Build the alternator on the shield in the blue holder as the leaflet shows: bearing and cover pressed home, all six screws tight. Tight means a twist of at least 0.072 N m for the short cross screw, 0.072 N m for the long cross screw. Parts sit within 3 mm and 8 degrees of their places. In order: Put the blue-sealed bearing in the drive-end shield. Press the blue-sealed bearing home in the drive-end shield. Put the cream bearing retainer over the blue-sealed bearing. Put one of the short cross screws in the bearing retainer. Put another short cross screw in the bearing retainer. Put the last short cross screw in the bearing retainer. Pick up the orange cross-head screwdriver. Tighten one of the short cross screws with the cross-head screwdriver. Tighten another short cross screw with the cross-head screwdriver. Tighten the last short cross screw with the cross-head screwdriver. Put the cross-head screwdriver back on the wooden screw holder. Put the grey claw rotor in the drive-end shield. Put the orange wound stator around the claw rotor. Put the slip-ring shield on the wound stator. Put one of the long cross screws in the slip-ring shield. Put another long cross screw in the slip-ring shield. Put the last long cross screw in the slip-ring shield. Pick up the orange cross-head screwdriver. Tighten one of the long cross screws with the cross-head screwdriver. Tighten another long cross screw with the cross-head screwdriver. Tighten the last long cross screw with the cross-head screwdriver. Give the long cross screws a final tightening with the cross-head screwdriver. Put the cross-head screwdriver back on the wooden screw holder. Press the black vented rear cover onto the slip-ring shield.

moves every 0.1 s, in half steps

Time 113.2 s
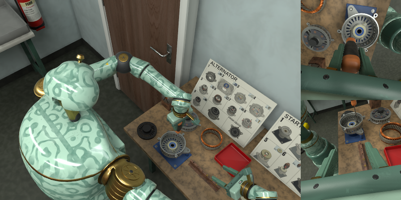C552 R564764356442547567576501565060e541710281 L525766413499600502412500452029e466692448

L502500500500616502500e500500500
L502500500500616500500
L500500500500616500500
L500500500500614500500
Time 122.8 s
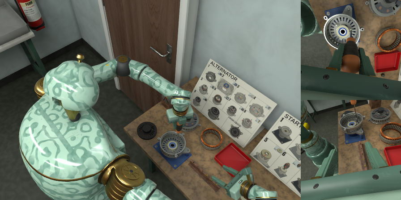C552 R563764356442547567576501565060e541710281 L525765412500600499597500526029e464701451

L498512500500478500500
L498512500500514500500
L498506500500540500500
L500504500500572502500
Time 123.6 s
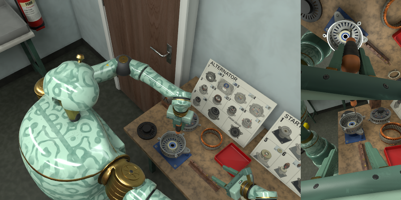C552 R563764356442547567576501565060e541710281 L525767412499600499589500454029e465698450

L500502500502616500500
L500502500502616502500
L500502502502616502500
L500502502500616500500
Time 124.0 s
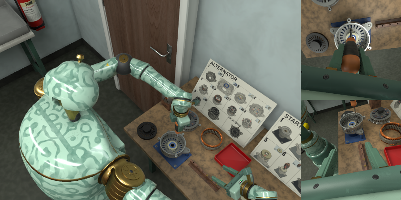C552 R563764356442547567576501565060e541710281 L525767412498600500523500403029e466695448

L500504502500616500500e500496500
L500502500502618500500
L500502500502618500500
L500504500500616500500
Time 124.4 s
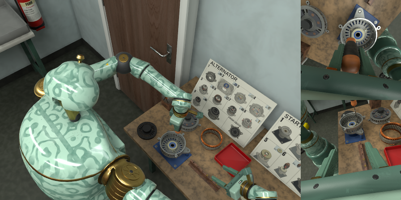C552 R563764356442547567576500565060e541710281 L525767413498600501441500420029e466693448

L500504500500616500500
L500504500500616500500
L502502500500616502500
L500504498500616502500
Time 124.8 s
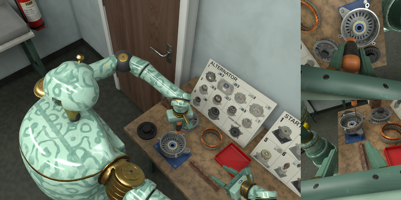C552 R563764356442547567576500565060e541710281 L525767413499600501400500492029e466690447

L500504498500618500500
L498504498500618500500
L500504498500616502500
L500504498500616502500
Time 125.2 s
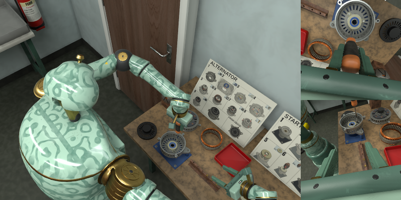C552 R563764356442547567576500565060e541710281 L525767413501600501430500571029e466688447

L500504498500608502500
L498504500500568502500
L498504500500526500500
hold
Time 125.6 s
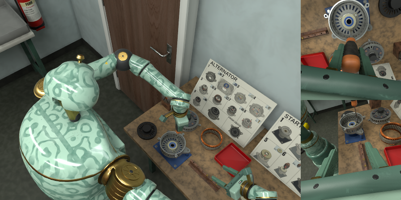C552 R563764356442547567576500565060e541710281 L525767412502600501475500597029e466688447

hold
L500490500498496500500
L500478500500488500500
L498480500500468500500
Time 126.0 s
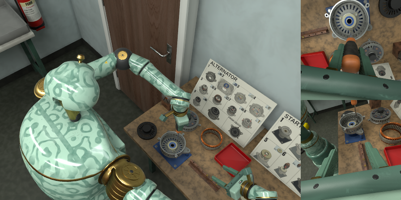C552 R564764356442547567576501565060e541710281 L525765413502600501471500596029e466686447

L498492500500442500500e500502500
L498498500498416500500e500512504
L500500500498398498500
L500500500500390498500
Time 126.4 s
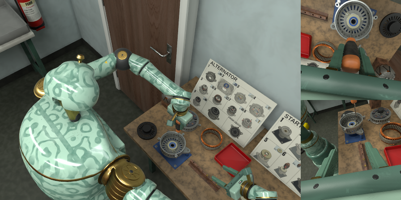C552 R563764356442547567576501565060e541710281 L525764413501600501423500564029e466688447

L498500500500388498500
L498500498500388498500
L498500500498388498500
L498498500498388498500
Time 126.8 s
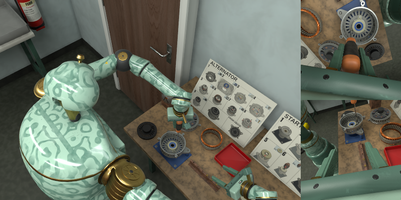C552 R564764356442547567576501565060e541710281 L525764412499600501401500485029e466689447

L498498500500388498500
L498500500500388498500
L498500498500388498500
L500500500498388498500
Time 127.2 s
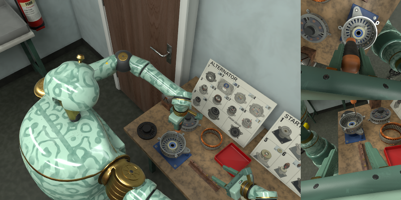C552 R564764356442547567576501565060e541710281 L525764413499600501437500423029e466691448

L500500500498388498500
L498500500500388498500
L498500500500388498500
L500500500500388498500
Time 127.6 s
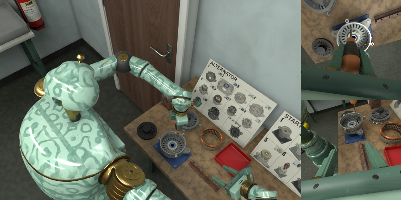C552 R564764356442547567576501565060e541710281 L525764412499600500525500403029e465693449

L500500500498388500500
L498500498498388500500e498522506
L498500500500388498500
L498498500500388498500
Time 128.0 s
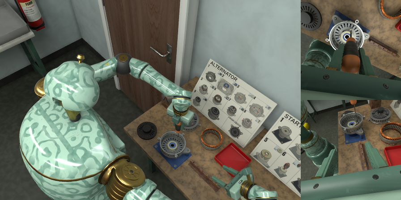C552 R564764356442547567576501565060e541710281 L525765412499600499589500455029e465697450

L500498498498388498500
L500500498498386500500
L500502500500394500500
L498508500500434500500
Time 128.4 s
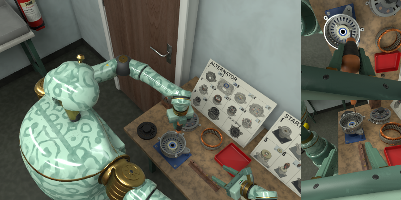C552 R564764356442547567576501565060e541710281 L525765412500600499594500535029e464700451

L498514500500480498500
L498510500500514500500
L498504500500538500500
L498504500500572502500
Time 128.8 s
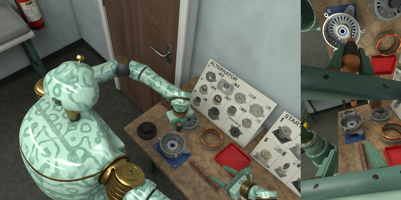C552 R563764356443547567576500565060e541710281 L525767412501600499595500532029e464701451

L500504500502602502500
L500502500502614502500
L498502500502616500500
L498502500502616500500
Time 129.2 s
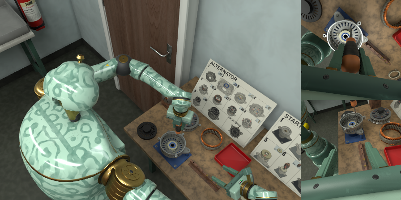C552 R563764356442547567576500565060e541710281 L525767412499600498589500454029e465698450

L500502500502616500500
L500502502502616502500
L500502502502616500500
L500502502500616500500
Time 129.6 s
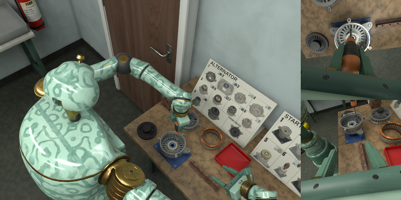C552 R563764356442547567576501565060e541710281 L525767412498600500523500403029e466694448

L500504500500616500500
L500504500502616500500
L500502500502616500500e502500498
L500504500500616500500
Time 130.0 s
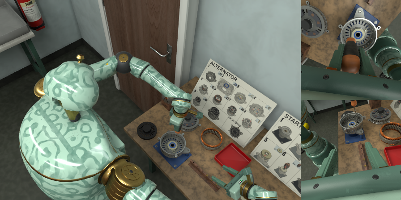C552 R563764356442547567576500565060e541710281 L525767412498600501441500420029e466692447

L500504500500616502500
L500504500500616502500
L500504498500616500500
L500504498500616502500
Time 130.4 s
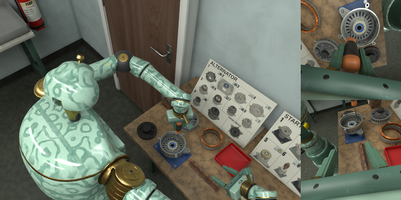C552 R563764356442547567576500565060e541710281 L525767413500600502400500493029e466690447

L500504500500616502500
L500504500500616502500
L500504498500616502500
L500504498500616502500
